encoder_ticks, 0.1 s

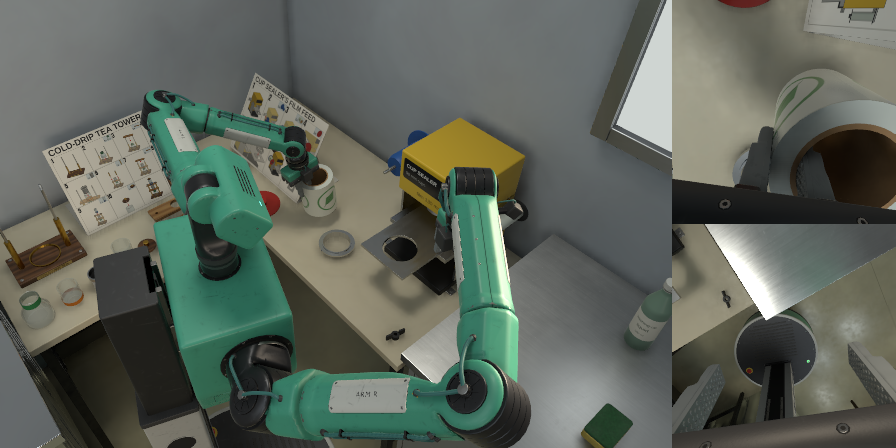R joints 132 37 -100 104 -54 97 -113, 481 -140 1275, 0 0 -100, 0 -100 0, 110. L joints 60 101 -79 118 80 -64 -50, 392 571 902, 13 5 -99, 93 33 14, 20. Torso joints 646. Base. Camera 12 -756 2152, 24 66 -71, 94 -35 0
3553,2464,908,3234,1438,3152,762,110,2725,3195,1144,3385,2958,1323,1475,20,646,0,0,2048

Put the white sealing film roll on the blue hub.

3553,2464,908,3235,1437,3151,762,110,2735,3225,1100,3475,2784,1440,1609,0,646,0,0,2048
